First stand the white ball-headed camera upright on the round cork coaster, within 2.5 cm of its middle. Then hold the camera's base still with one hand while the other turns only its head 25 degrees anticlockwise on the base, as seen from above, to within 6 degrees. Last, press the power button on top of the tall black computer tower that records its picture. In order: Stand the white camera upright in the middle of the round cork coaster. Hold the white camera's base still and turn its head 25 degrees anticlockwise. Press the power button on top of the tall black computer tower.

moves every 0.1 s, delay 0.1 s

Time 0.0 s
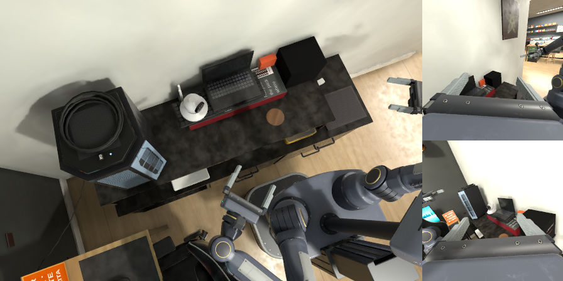C577 R660757358402507520521524595110e691709287 L535730279547507588586518453110e570732180

hold
R496501502 L500504503499500500500
R489503506 L500510507497499501500
R477506513500500499500 L500521515493499501500
R465509519 L501531522490498502500
R456512522500501498500 L502540528488498502500
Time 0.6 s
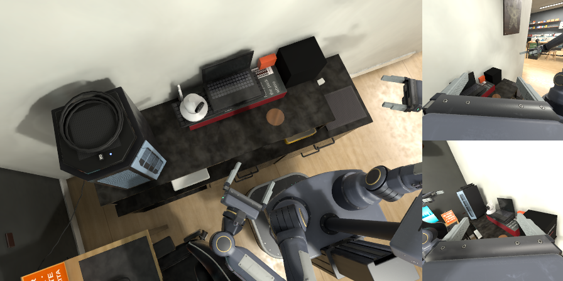C577 R651759362402508519521524595110e692709289 L535737284545515588587515453110e569729183

R450513524 L503545532487497502500
R447514524500501498500 L504548533487497502500
R446515522500501497500 L505548532488497502500
R446515520500502497500 L507548530489498502500
R446515518501502497500 L509547529490498502500
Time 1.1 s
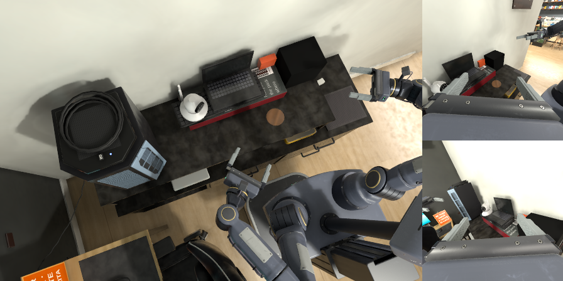C577 R624766374403512521523523595110e694712301 L538762301541535584588508454110e563720194

R445515516501501496500 L511547528491498501500
R445515514500501496500 L512547528492498501500
R444515511500502496500 L513548527493498500500
R444516509500503495500 L515546527495498500500
R443516507501502495500 L517546525496499500500
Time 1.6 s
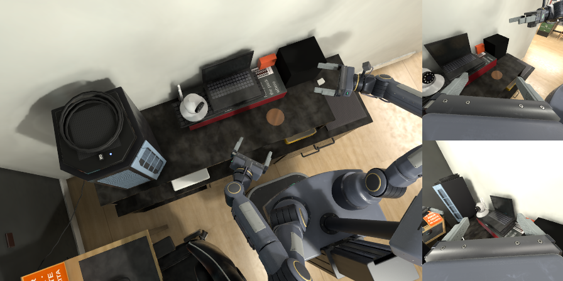C577 R596775381404518523527521594110e689717317 L544786316538547580590503456110e550713213

R444515505501502495500 L519546524497499500500
R445516502501502494500 L520545523498499499500
R444516499501503494500 L522546523
R444515497501503494500 L523544522500499499500
R445515495500503494500 L524543521502499499500e492516589
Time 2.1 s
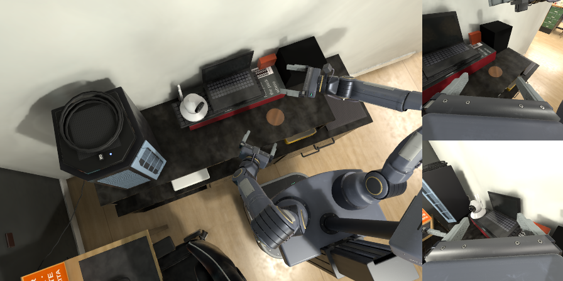C577 R566783382408527527532516593110e675723331 L555810329538549579590500457110e541710252

R444515492501502493500 L525543520503499498500e495527592
R445516490501502492500 L526543519504499498500e497538591
R445516487501502492500 L526541518505499498500
R445515485501503492500 L526538516505500498500
R446515483501503492500 L522531512505500498500
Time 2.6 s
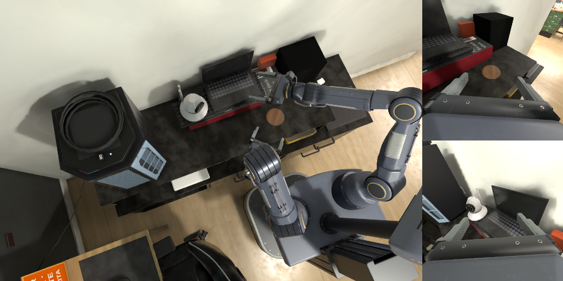C577 R538792377413539530537511592110e648725332 L568832339539542582591500458110e539729294

R447514482501503492500 L516521508
R449514481501503492500 L509511503502500499500
R448514477501503492500 L505504501501500500500
R451513477501504492500
R455512477501503493500
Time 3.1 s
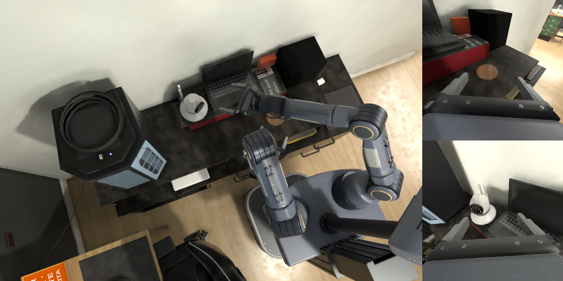C577 R510800366421551535543504590110e619730318 L572838341539539584591500458110e540739304

R463510481501502494500e467520486
R475507487501502496500e478517494
R487503493501502498500e488511497
Re495505499
R501499499500500500500
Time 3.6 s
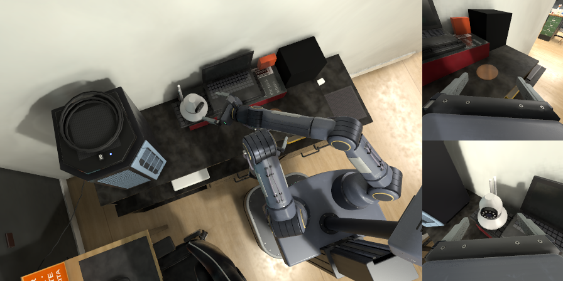C577 R498803360426556538546500589110e608737313 L572838341539539583591500458110e540739304

hold
hold
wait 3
R502498499 L502498499
hold
R502498499
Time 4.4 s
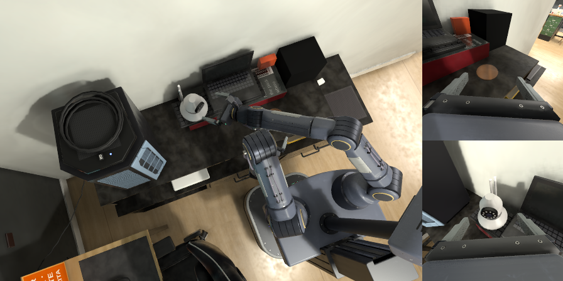C577 R498803360426556538546500589110e609736314 L572838341539539583591500458110e540738304

hold
hold
R497502501
R491506504
R482512508e485524509
R475516511
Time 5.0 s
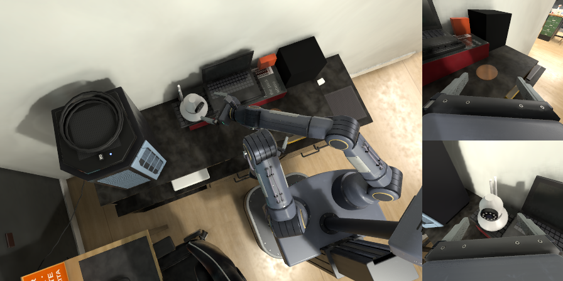C577 R494806362426556538546500589110e606741316 L572838341539539583591500458110e540738304

R469520512
R468521513
R473518513
R480513510
R486508506
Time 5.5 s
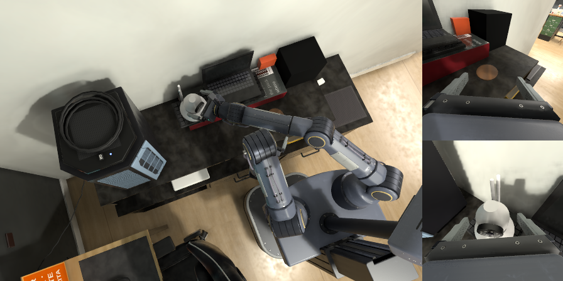C577 R480815368426556538546500589110e596765321 L572838341539539583591500458110e540738304

R491507505
R496503503500501500500
R500501501
hold
R502499499501500501460
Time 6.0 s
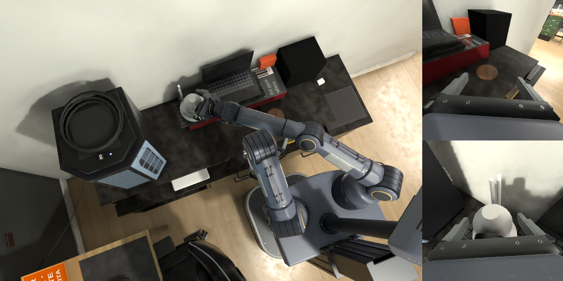C577 R477818370427557538546500589110e593774320 L572838341539539583591500458110e540738304

R502499499500500501460
R502499499500500500460
R502498499500500500460
R501499499500500500460
R501499499500500500460
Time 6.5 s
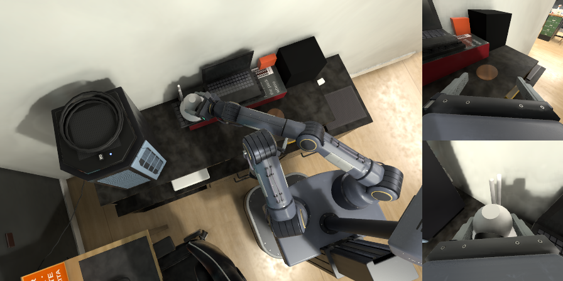C577 R477818370427556538546500589080e593774320 L572838341539539583591500458110e540738304

R502499499500500500490
R502499499500500500490
R502499499500500500490
hold
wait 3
R504491499
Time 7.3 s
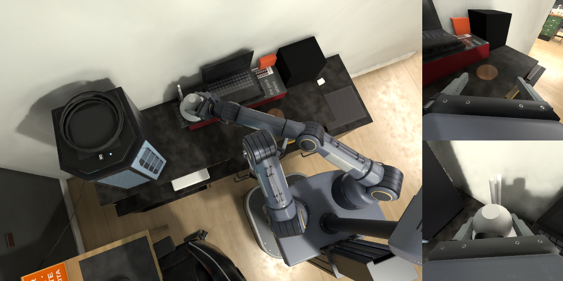C577 R477818370427556538546500589080e593774320 L572838341539539583591500458110e540738304

R507483499
R516471499
R528467498500501501500
R541474497
R549489496500502500500e527443491
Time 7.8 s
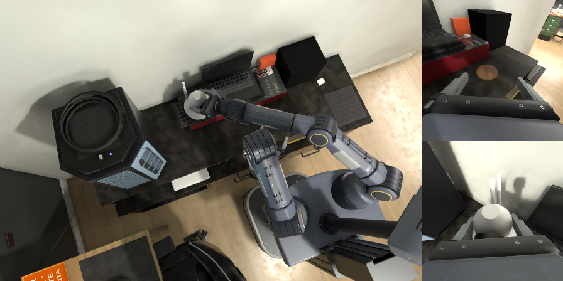C577 R487807369427556539547500588080e602753322 L572838341539539583591500458110e540738304

R555498497501503500500
R557499497501503500500
R560501496500503500500
R559501496
R558501497500503500500
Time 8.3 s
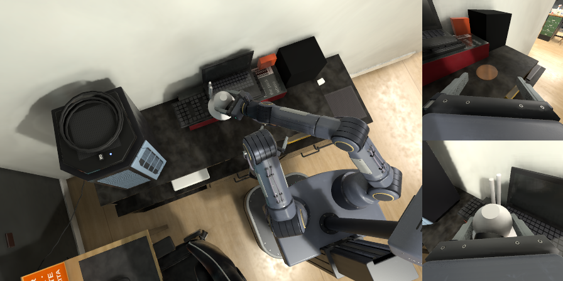C577 R516807368428556542551500586080e613730309 L572838341539539583591500458110e540738303

R558501497500503500500
R559501496500503500500
R558501497501503500500e517482485
R558501497501503499500e519484489
R556501497
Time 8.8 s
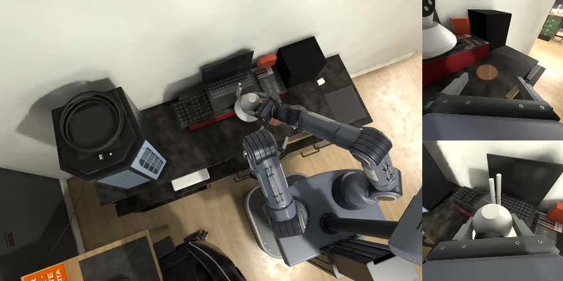C577 R546808367431556546556500583080e621719298 L572838341539539583591500458110e540738304

R555502496500502500500
R550501497500502500500
R538500497501502500500
R527500499
R514500499
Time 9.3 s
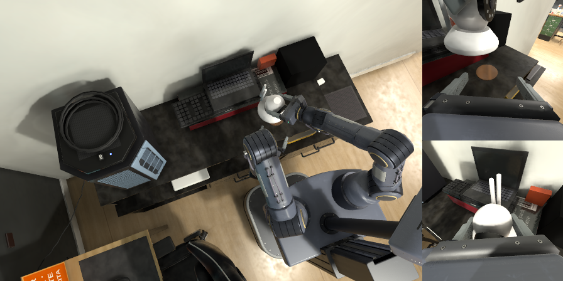C577 R568810366433556548558500581080e630714297 L573838341539539583591500458110e540738304

hold
hold
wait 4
R500498499
hold
hold
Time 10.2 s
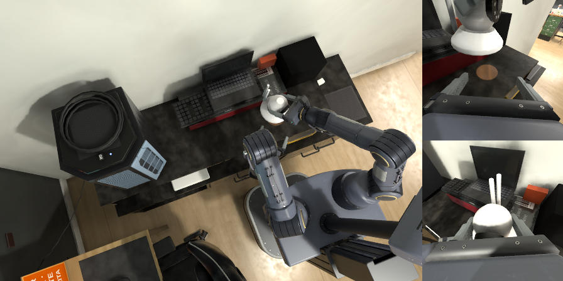C577 R569810366433556548558500581080e631714297 L572838341539539583591500458110e540738304

hold
R507504498
R513511498
R520524498500501500500
R522536498
R516546498
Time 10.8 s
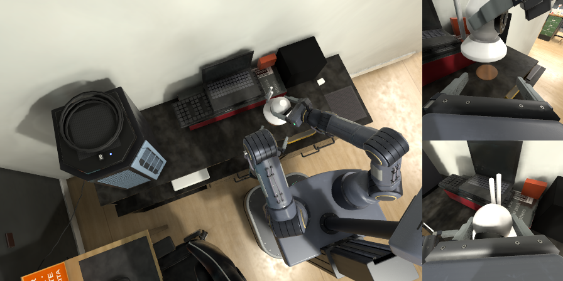C577 R576819366433556549559500581080e624718300 L573838341539539583591500458110e540738304

R509550498
R504545498
R502534499
R501523498
R501516499500500500516
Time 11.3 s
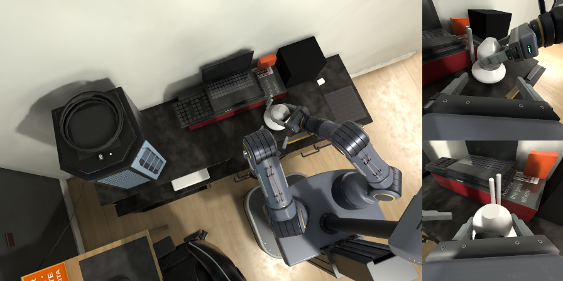C577 R578840365433556549559500581080e608734309 L572838341539539583591500458110e540738304

R500506499
R501502499e496504499
hold
hold
hold
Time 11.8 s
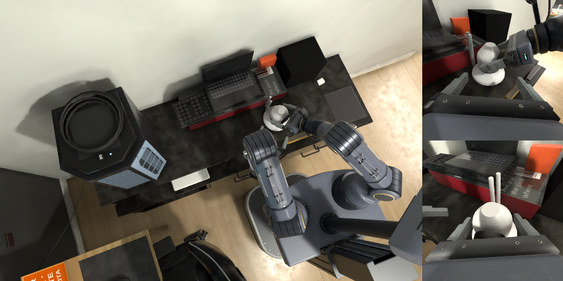C577 R578842365433556549559500581096e606737310 L572838341539539583591500458110e540738304

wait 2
L502502505
L504506511
L507510520
L508514527
L509516530
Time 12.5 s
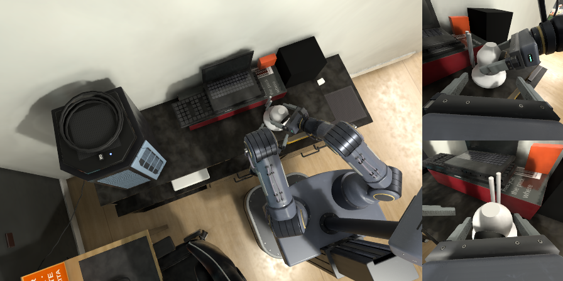C577 R578842365433556549559500581096e606736309 L574841347539539583591500458110e542742307

L509516530
L508513525
L507509518
L507507513
L506505510
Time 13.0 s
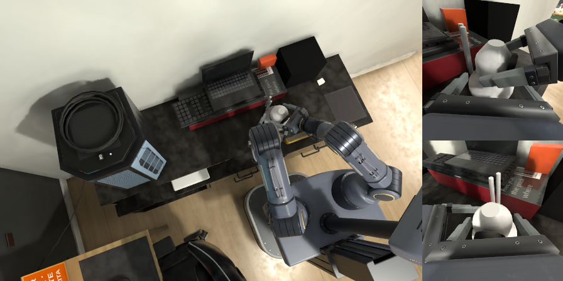C577 R578842365433556549559500581096e606736309 L578848360539539583591500458110e546748313

L504503506
hold
hold
R501499499500500500460 L500499499500500500476
R501499499500500500460
R501499499500500500460
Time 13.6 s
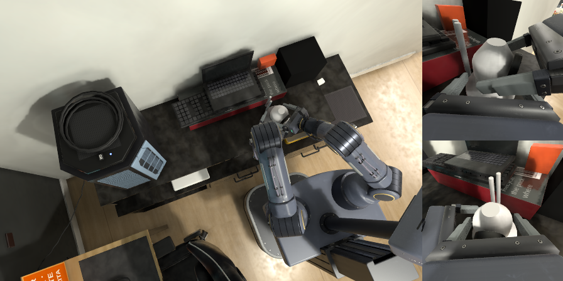C577 R578842365433556549559500581096e606736309 L579850363539539583591500458110e547749314

hold
R500500499500500500460
R500500499500500500490
R500500499500500500490 L501503499
R500500499500500500490
L501503499499500500497
L501503499499500500497
hold
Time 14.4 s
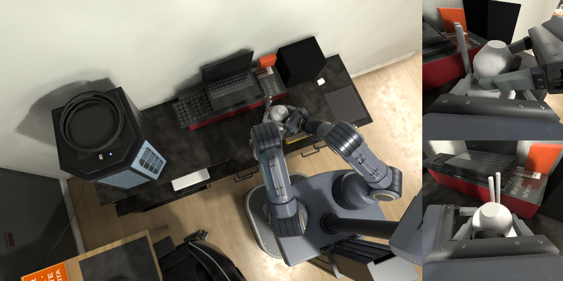C577 R578842365433556549559500581080e606736309 L579848363539538584591500458089e547749314

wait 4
R500500499500496500500
R499500499500492500500
R499500499500489500500
R499500498500487500500
R499500498500485500500
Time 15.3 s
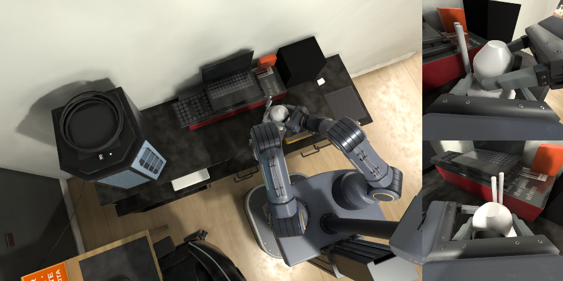C577 R578842365427556539547500588080e609736315 L579848363539538584591500458089e547749314

R499500498500485501500
R499500498500485501500
R499500498500486500500e505505513
R500500498500488500500
R500500498500491500500
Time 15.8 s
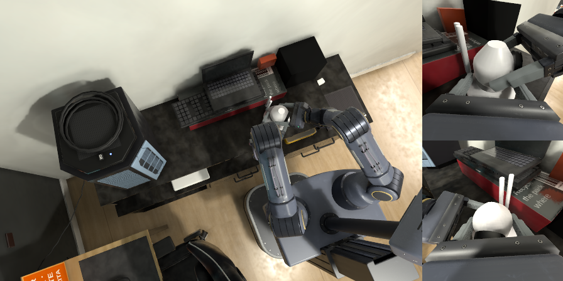C577 R578842364420556520524500597080e613738322 L579848363539538584591500458089e547749314

R500500499500494500500
hold
R500500499500499500500
hold
hold
R500500499500500500521 L501503499499500500512
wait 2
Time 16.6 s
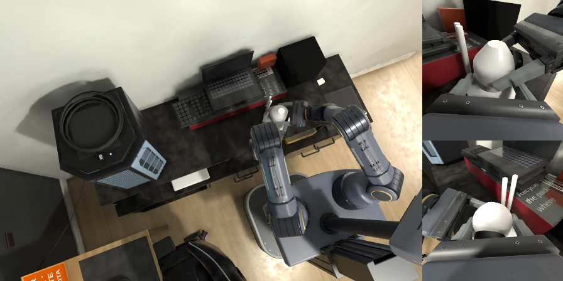C577 R577842364419556515519500598080e614738324 L579848363539538584591500458089e547749314

hold
hold
hold
R504496499500500500509 L499497495
R510491498 L496493489
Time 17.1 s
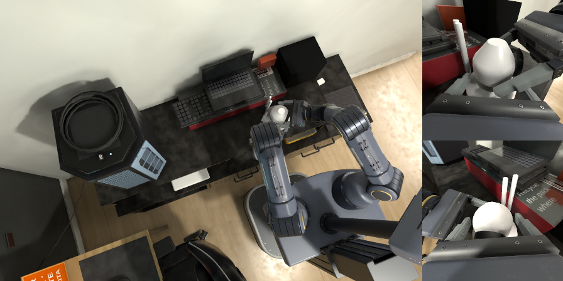C577 R578842364419556515518500598110e614738324 L579849362539539584591500458101e547749314

R520484496 L491487480
R530476493e519480495 L486481469
R536471492e524476493 L482475462
R539468492e528474491 L478469459
R535473493e527478492 L477463463500499500500
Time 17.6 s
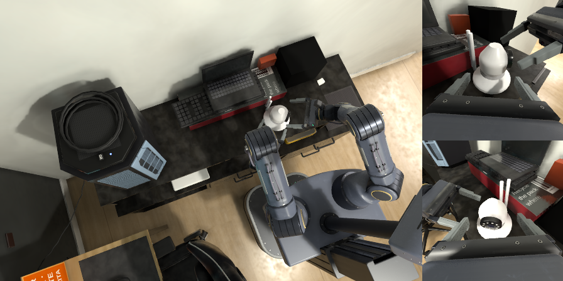C577 R593830361419556515519500598110e625727321 L571839347539539584591500458101e540738304

R526480495e521484493 L475456471
R514488497 L475451480500498500500
R506494498 L474448486499497500500
L475448489499497500460
L474448490499497500460
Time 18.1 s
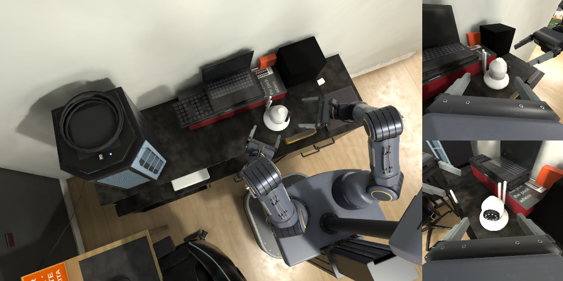C577 R600824360419556515518500598110e631722318 L558814336535540585592499462101e538715268

L473447490500497500460
L472448489499496500500
L470450488499495500500
L467450487499495500460
L467452487499494500460
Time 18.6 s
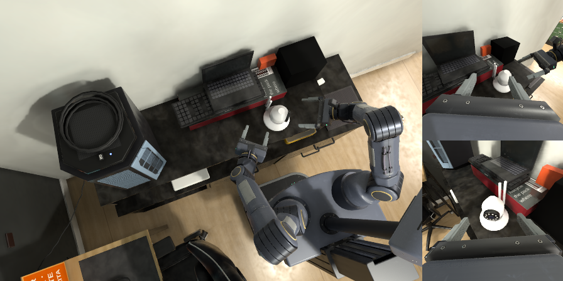C577 R600824360419556515518500598110e631722318 L543788330529541586595498469058e545710227

R501500500 L465453486498493500460
L464455485498493500460
L463457484498492499471
L461459484498491499500
L460460484498491500500
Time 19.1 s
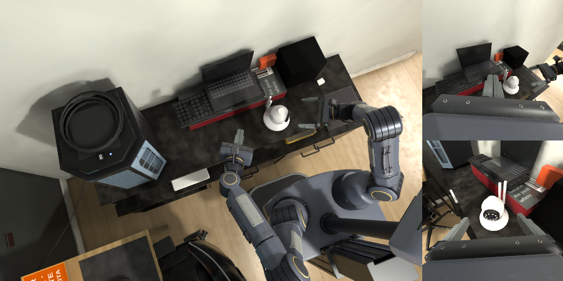C577 R600824360419556515518500598110e631722318 L523765323517544588598497482000e553713209

L459462483498491500500
L457464482498490499500
L454465481498489499500
L453467481497488500500
L452469480497487500500
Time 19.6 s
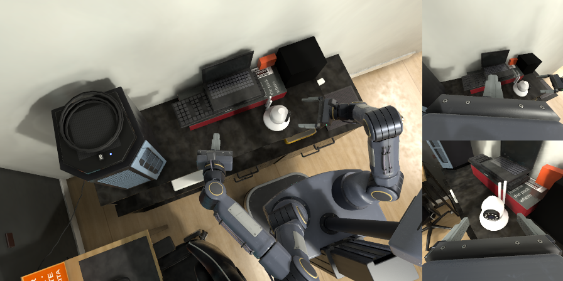C577 R600824360419556515518500598110e631722318 L499747314501548588600496501000e557712211

L452472480497487500500
L450473480497487500500
L449475479497487500500
L448477478497486499500
L446478477497485499500
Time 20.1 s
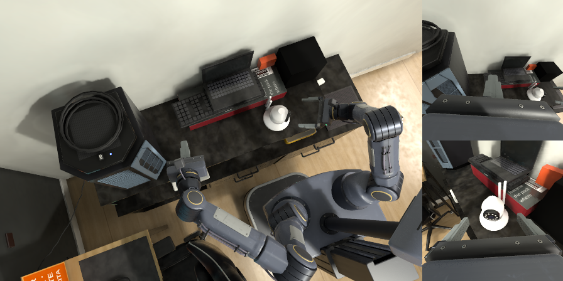C577 R600824360419556515518500598110e631722318 L473734303482553583597496524000e554709220

L447480477497484500500
L446481476497484500500
L446483476497484500500
L445485476496484500500
L448486477496484500500
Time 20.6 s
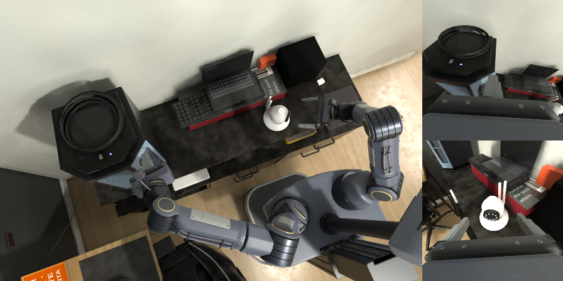C577 R600824360419556515518500598110e631722318 L445725291461559571586497550000e542710235

L450486477497485500500
L459488481498487501500
L471491486498491501500
L484493491499494501500
L494496495
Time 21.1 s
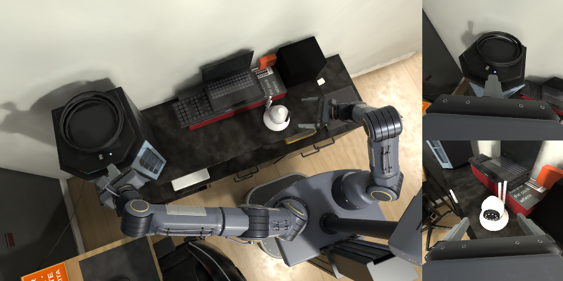C577 R600824360419556515518500598110e631722318 L425721283448562559575500566000e528716246

hold
L502498500500500500500
L502499500
hold
hold
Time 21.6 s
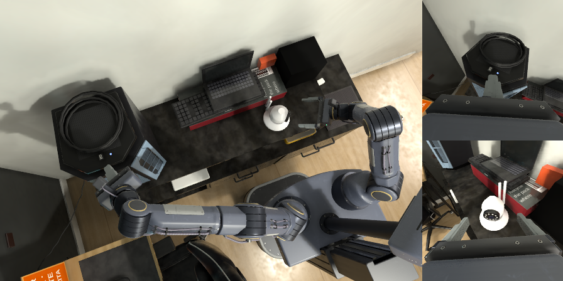C577 R600824360419556515518500598110e631722318 L425720283448562559575500567000e527716246

hold
R502500500 L502498499
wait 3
L498502503
L493505507
L486510514
